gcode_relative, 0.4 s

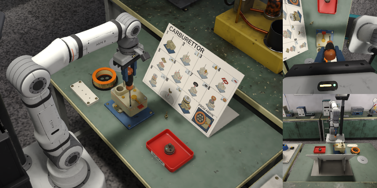R 382 39 282, -1 -1 -100, -98 -21 1, 32. Base. Camera -184 -829 1292, 40 55 -73, 81 -58 0

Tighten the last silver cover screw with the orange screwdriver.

G91 G1 X0.7 Y0.2 Z-0.1 A0.0 B-0.6 C-49.1 S0.0
